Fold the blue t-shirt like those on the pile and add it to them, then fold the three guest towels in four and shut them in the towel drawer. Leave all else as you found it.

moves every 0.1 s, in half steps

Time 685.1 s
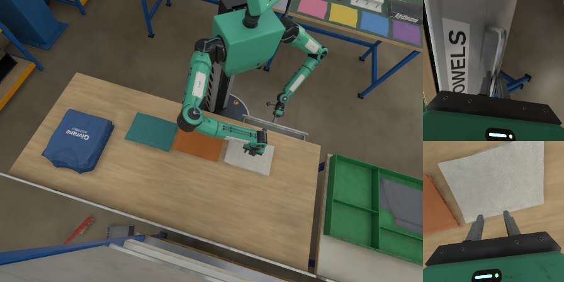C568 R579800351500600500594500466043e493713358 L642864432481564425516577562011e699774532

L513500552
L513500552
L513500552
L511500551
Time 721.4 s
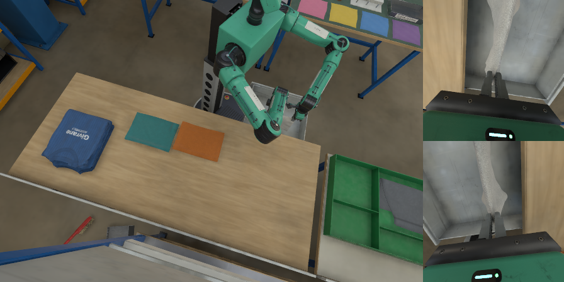C568 R619814431500600500474500403007e583725354 L659816421499600501525500597007e698729499

R496514500 L502512501
hold
L500498500
hold
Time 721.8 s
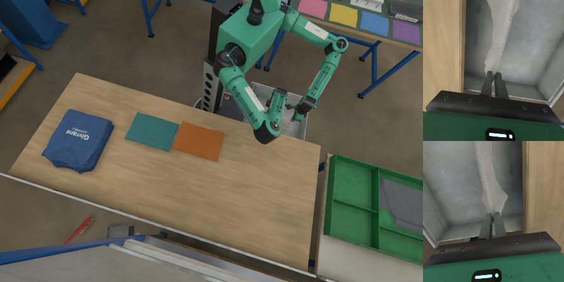C568 R619817431500600500474500403007e583727354 L659818421499600500525500597007e697730499

hold
hold
hold
hold
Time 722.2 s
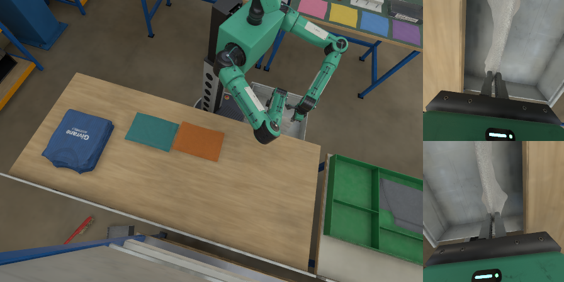C568 R619817431500600500474500403007e583727354 L659818420499600500525500597007e697730499

hold
hold
hold
hold
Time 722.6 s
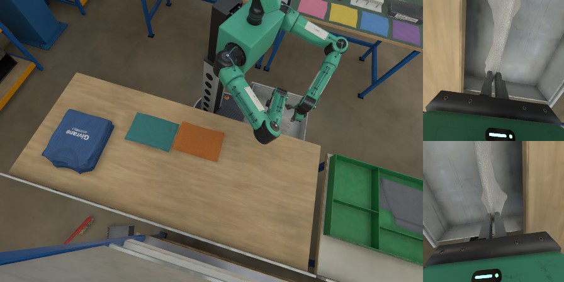C568 R619817431500600500474500403007e583727354 L659818420499600500525500597007e697730499

hold
hold
hold
hold
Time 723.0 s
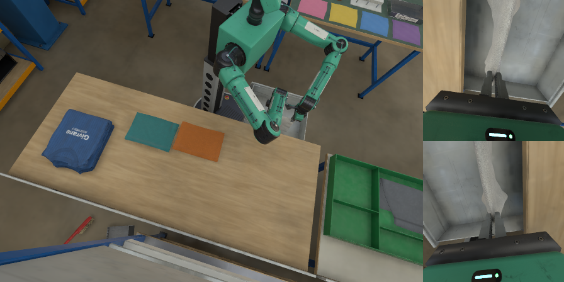C568 R619817431500600500474500403007e583727354 L659818420499600500525500597007e697730499

hold
hold
hold
R496506498 L499504497
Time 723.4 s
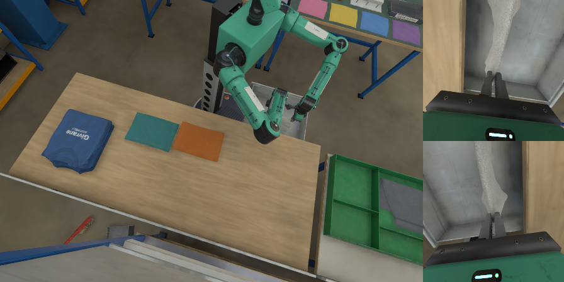C568 R619817431500600500474500403007e583727354 L659818420499600500525500597007e697730499

R495512493 L499510493
R494518490 L497518489
R493524487 L496522486
R494530485 L497528489
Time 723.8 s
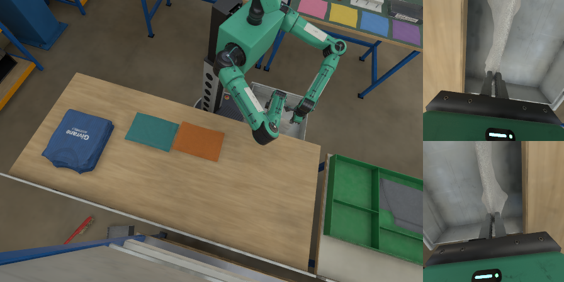C568 R618821429500600500475500403007e581729354 L658822418499600501525500597007e696733497

R496532486e494514499 L497530489
R496534491e497514501 L498532492
R498534495 L498532495
R496536498 L498536499
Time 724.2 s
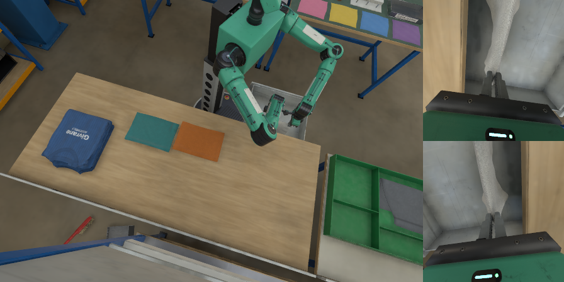C568 R618828427500600500474500403007e580732354 L658830416499600501525500597007e694737494

R497536501 L499534502498502499500
R501532507496500500500 L501532507496502500500
R504528514493500501500 L503530515493500501500
R504526522492500502500 L506524523491500500500e511508526
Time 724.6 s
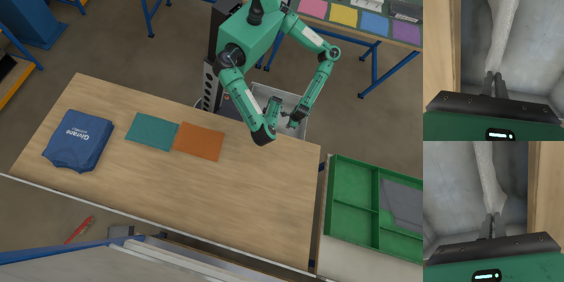C568 R619836428500600498475497403007e583738356 L658837418499600498525502597007e693742496

R504522527492500502500 L506520526490500501500
R505516528490500501500 L507516529490502501500
R506514531489500503500e544514537 L508514532490502501500
R506512531489500503500e544512540 L508510532489500503500
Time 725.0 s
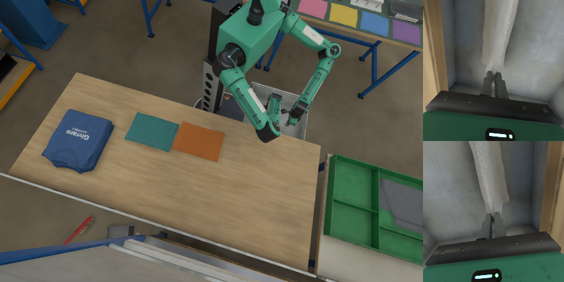C568 R620840434498600491475490404007e591742364 L659842424498600491525509596007e696743504

R507508533489500503500 L508510532489500503500
R507508533489500503500 L508508532489500503500
R505508532489500503500 L508508532489500503500
R506508531487500502500 L506510531487500502500
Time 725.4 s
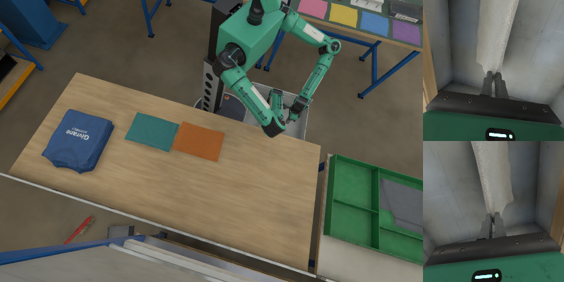C568 R622842440496599484476483405007e599746373 L661843430495599484525516595007e699745514

R506510531487500502500 L507510529487500502500
R504512530487500502500 L507512529487502502500
R505512528487500502500 L507514529487502502500
R504514527489500503500 L506514526487500502500
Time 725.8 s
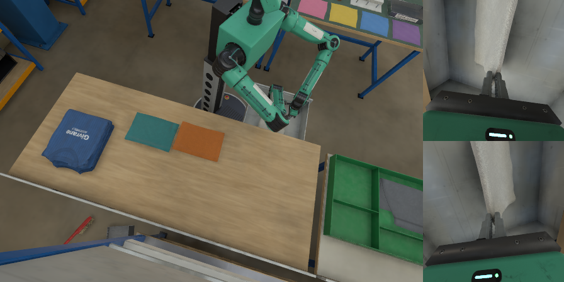C568 R624845447494596473476473407007e606750383 L663847437493596474525527593007e701747524

R503514524489500503500e526512544 L506514523487500502500
R501510519492500502500 L504512518490500501500
R502506513492500502500 L504506514493500501500
R499502506 L502502505
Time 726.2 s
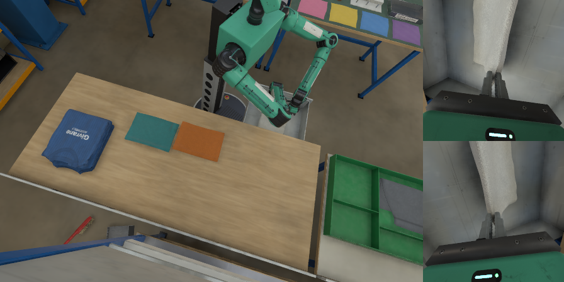C568 R625848451492594467477466409007e611752391 L664849441491594468524534591007e701749532

hold
hold
hold
hold
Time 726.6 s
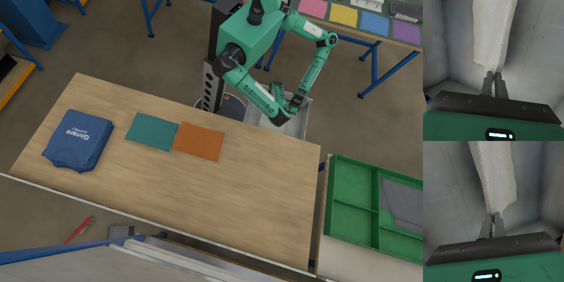C568 R625848452492594466477465409007e611753391 L664850441491594467524534591007e701749532

R498504504 L501502503497500501500
R499508506497500501500 L501506507495500502500
R501510512495500502500 L501510512495500502500
R501512514492500502500 L501514514493500501500
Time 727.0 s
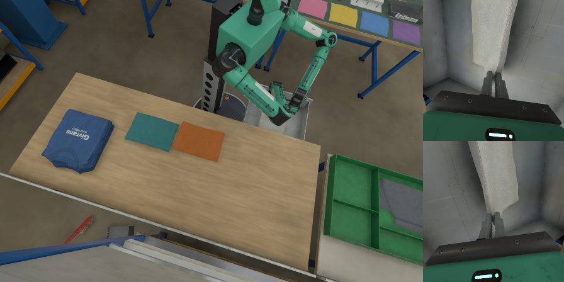C568 R625850453491593465477463410007e612754394 L664851443490593465524536590007e701750535

R503516515492500502500 L503516515493498501500
R504518518493500501500e500530530 L502518517492498502500
R502520517492500502500e490542527 L502518517490500501500
R502520517492500502500e493540530 L502520517490500501500
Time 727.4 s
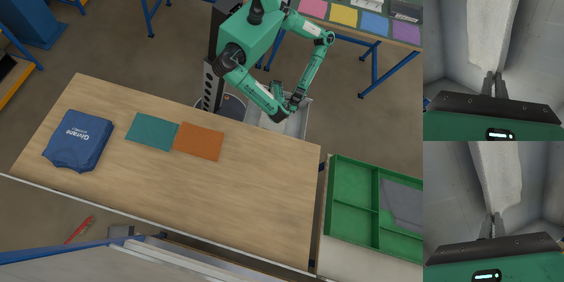C568 R626854457489591459478458412007e612761401 L665855447489591459523542588007e699753541

R504518518493500501500e493538530 L502520517492500502500
R504518518493500501500e487542527 L504518518493500501500
R502520517493500501500 L502520517493500501500
R500520516493500501500 L503520515492500502500
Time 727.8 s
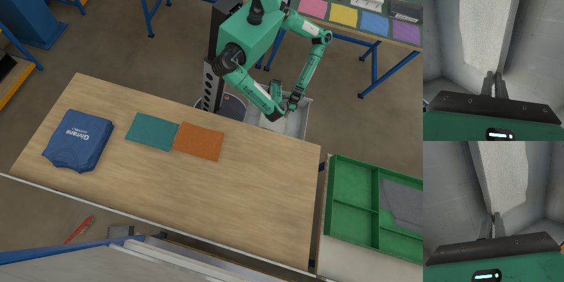C568 R627858460488588455478453414007e610769407 L666860450488589455522546586007e698756546

R502518517493500501500 L505520516492500502500
R504518518495500502500e493526530 L504518518493500501500
R502518517e486534526 L502516517
R500516516497500501500e488528523 L502514517497500501500
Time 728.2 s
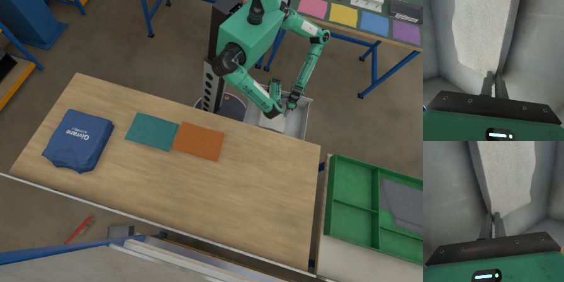C568 R628863464487586451479449417007e609774414 L667865454487586451522551583007e697758550

R501510514e494516519 L502510513
R501506512 L501508510
R499504506 L500504504
L499500502
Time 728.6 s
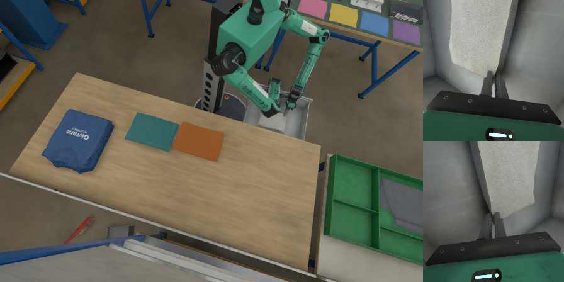C568 R629865467487585450479448417007e608776417 L668867456486586450522552583007e696759551

hold
hold
R497492494 L497490494498500499500
R495484488497500501500 L495482488
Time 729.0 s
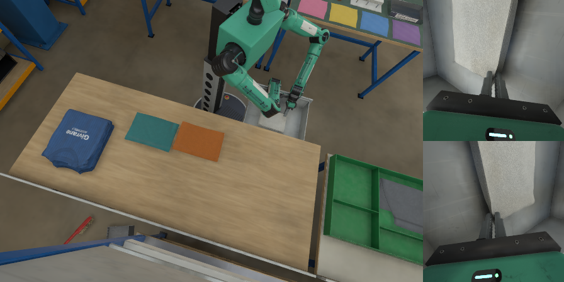C568 R629865466487586450479448417007e608776416 L668866456486585450522552583007e696759552

R493476480 L493476483496500500500
R490470476496500500500 L491470475
R490466472495500502500 L490466472495500502500
R491464470495500502500 L489462469493500501500
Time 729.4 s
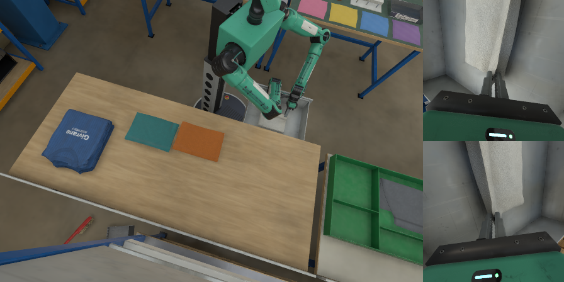C568 R628860462487584448479446418007e608773411 L667861452486584448522554582007e697757551

R489464469495502502500 L491462470493500501500
R488464468492502502500 L489464469495500502500
R488464468494500503500e506476476 L489462467495500502500
R488464468494500503500 L490462467493500501500
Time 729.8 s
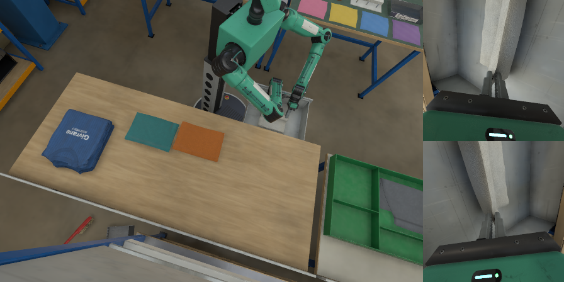C568 R626852455486582444479442421007e609769405 L665854445485582445521557579007e698756549

R489464469492500502500 L489464469493500501500
R489464469492500502500 L488464468492500502500
R490464467492500502500 L489462467492500502500
R489464467492500502500e512464482 L489462469492500502500
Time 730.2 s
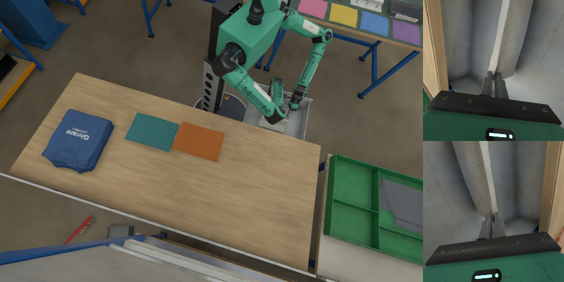C568 R624844448485579440481438424007e609764399 L663846438484579440520562576007e699755547

R489464467490502501500e521450486 L489464469490500501500
R489464467490502501500e515456485 L489464467490500501500
R489466467492500502500e513456484 L488466464492500502500
R487470461491500504500e515450485 L487468461492500502500
